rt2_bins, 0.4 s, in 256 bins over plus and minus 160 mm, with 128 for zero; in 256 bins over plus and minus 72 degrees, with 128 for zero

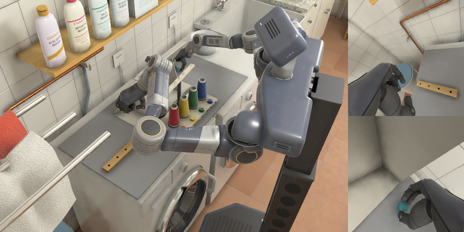R 603 -532 45, 2 0 -100, 100 2 2, 21, tips 15 29 124, 24 65 125, 6 65 125, -10 41 57, -22 41 52. L 537 109 300, 0 0 -100, -85 -53 0, 18, tips 17 -24 107, 17 -70 108, 6 -43 74, -10 -40 66, -21 -39 60. Base. Camera 7 955 1229, 28 -66 -70, -92 -39 0

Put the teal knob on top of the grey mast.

0 78 137 169 128 128 155 238 128 128 128 128 128 128 128 128 128 128 130 127 128 128 128 128 128 128 128 128 128 207 128 128 128 128 128 128 128 128 128 128 128 128 128 128 128 128 128 128
